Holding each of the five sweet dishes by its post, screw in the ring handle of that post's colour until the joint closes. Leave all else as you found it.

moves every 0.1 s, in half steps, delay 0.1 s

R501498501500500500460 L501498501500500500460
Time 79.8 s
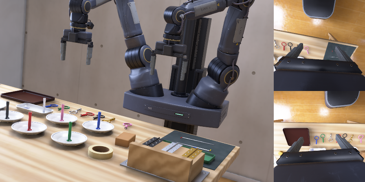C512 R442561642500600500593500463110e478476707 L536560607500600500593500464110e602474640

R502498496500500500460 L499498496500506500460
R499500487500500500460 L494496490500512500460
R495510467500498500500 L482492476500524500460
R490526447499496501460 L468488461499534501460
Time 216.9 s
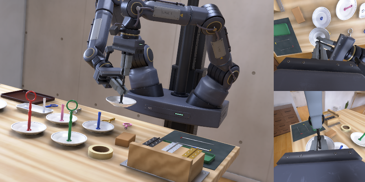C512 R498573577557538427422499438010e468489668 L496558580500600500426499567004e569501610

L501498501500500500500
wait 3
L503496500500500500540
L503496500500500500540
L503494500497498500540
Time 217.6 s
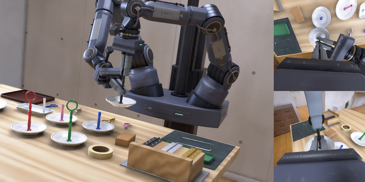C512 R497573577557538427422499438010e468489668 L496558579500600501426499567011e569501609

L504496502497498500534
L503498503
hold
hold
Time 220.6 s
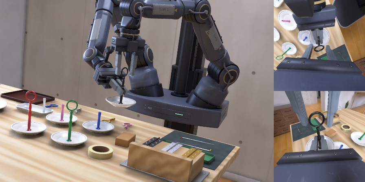C512 R497573577557538427422499438010e468489668 L496558579500600499579500562045e557493629

L504498502501382501500
L503498500500380500460
L501500501500382500460
L501498501500384500460
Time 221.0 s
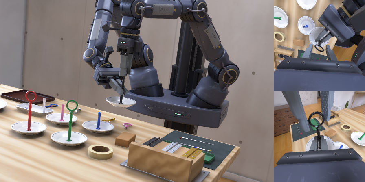C512 R497573577557538427422499438010e468489668 L496558579500600500506500600045e554494633

L504498502499418501500
L504498502499462501461
hold
L503498500500500500500
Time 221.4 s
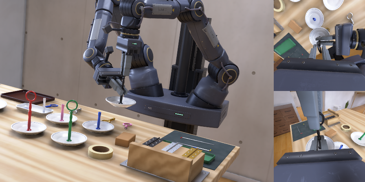C512 R497573577557538427422499438010e468489668 L496558580500600500460500592012e553494634

hold
hold
L503498500500546500500
L503498500500592500500
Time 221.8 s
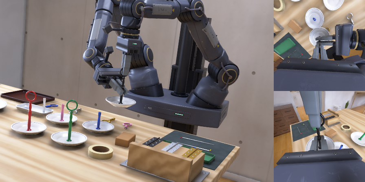C512 R497573577557538427422499438010e468489668 L496558580500600500462500593004e553494634

L503498500500614500500
L504498502500614500500
L503498503500616500500
L503500503500616500500
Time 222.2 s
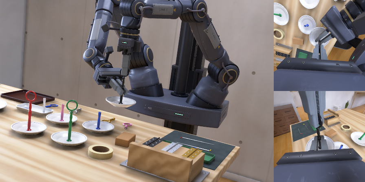C512 R497573577557538427422499438010e468489668 L496558579500600500531500595004e555494631

L503500503500618500500
L504498502500618500500
L504498502500620500500
L504498502499618499500
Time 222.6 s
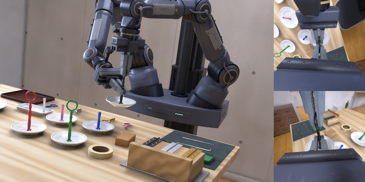C512 R498573577557538427422499438010e468489668 L496558579499600500595501531004e559493626

L503500503500614497500
L503500503500618497500
L504500502501618499500
L504500502501616499500
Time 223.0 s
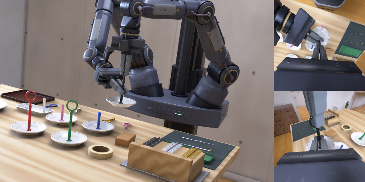C512 R498573577557538427422499438010e468489668 L496558579500600499592500460004e561494624

L505500503501618499500
L505500503500618497500
L505498503500616497500
L506498500500618497500
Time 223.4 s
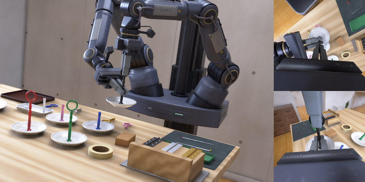C512 R498573577558538427422499438010e468489668 L496558580499600500523500403004e564495619

L506500500499618499500
L506500500499618499500
L506500500499618499500
L506500500499618499500
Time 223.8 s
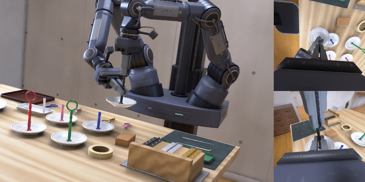C512 R498573577557538427422499438010e468489668 L496558580499600500452499412004e566496616

L506500500499618499500
L504500499499618499500
L504500499499614499500
L504500499499618499500
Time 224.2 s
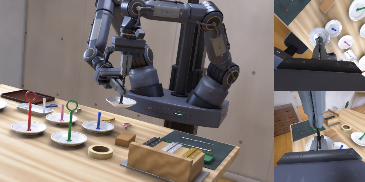C512 R498573577557538427422499438010e468489668 L496558580499600500403499476004e568498613

L504500499499618499500
L503500500499608499540
L503500500499572499540
L503500500500534500540
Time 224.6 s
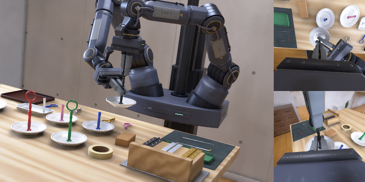C512 R497573577557538427422499438010e468489668 L496558580500600500421500561005e569501610

L503498503500508500534
hold
hold
hold
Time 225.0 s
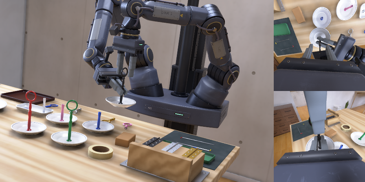C512 R497573577557538427422499438010e468489668 L496558580500600500425500566045e569501609

hold
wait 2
L501498501500454500500
L501498501500408500500
L501498501500382500500
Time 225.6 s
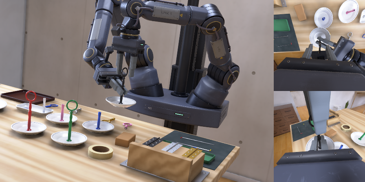C512 R497573577557538427422499438010e468489668 L496558580500600500413500549045e568500610

L503498500499384501500
L503498500499382501500
L504498502501382501500
L503498503501384501500
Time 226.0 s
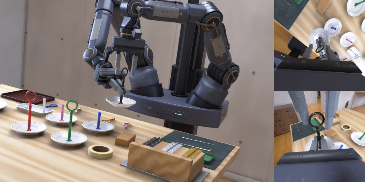C512 R497573577557538427422499438010e468489668 L496558579500600500405500468045e567498613

L503498500500384500500
L501500501500384500500
L501500501500384500500
L503498503500382500500
